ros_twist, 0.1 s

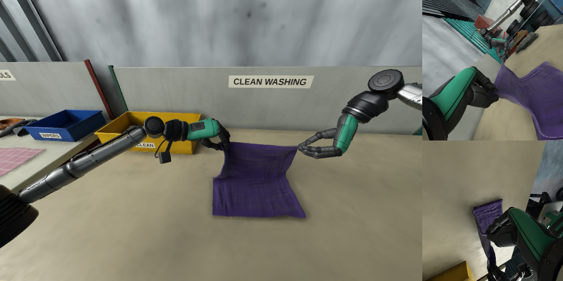R 557 -247 989, 36 74 -57, -69 -20 -70, 0, tips 14 41 124, 23 50 126, 3 50 126, -13 47 122, -28 49 110. L 550 7 984, 31 -54 -78, -9 80 -59, 0, tips 13 -36 125, 19 -52 126, 4 -50 126, -13 -47 122, -28 -49 110. Base. Head 6 24. Camera 172 9 1266, 82 9 -56, 10 -100 -2

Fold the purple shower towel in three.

right_twist: {linear: {x: 0.073, y: 0.010, z: -0.074}, angular: {x: -0.05, y: 0.07, z: -0.07}}
right_gripper: {position: 0.000}
right_thumb: {thumb_x: 0.000, thumb_y: 0.000, thumb_z: 0.000}
right_index: {index_x: 0.000, index_y: 0.000, index_z: 0.000}
right_middle: {middle_x: 0.000, middle_y: 0.000, middle_z: 0.000}
right_ring: {ring_x: 0.000, ring_y: 0.000, ring_z: 0.000}
right_little: {little_x: 0.000, little_y: 0.000, little_z: 0.000}
left_twist: {linear: {x: 0.059, y: 0.006, z: -0.066}, angular: {x: -0.01, y: 0.07, z: 0.16}}
left_gripper: {position: 0.000}
left_thumb: {thumb_x: 0.000, thumb_y: 0.000, thumb_z: 0.000}
left_index: {index_x: 0.000, index_y: 0.000, index_z: 0.000}
left_middle: {middle_x: 0.000, middle_y: 0.000, middle_z: 0.000}
left_ring: {ring_x: 0.000, ring_y: 0.000, ring_z: 0.000}
left_little: {little_x: 0.000, little_y: 0.000, little_z: 0.000}
cmd_vel: {linear: {x: 0.000, y: 0.000}, angular: {z: 0.00}}
head: {pan: 0.00, tilt: 0.00}
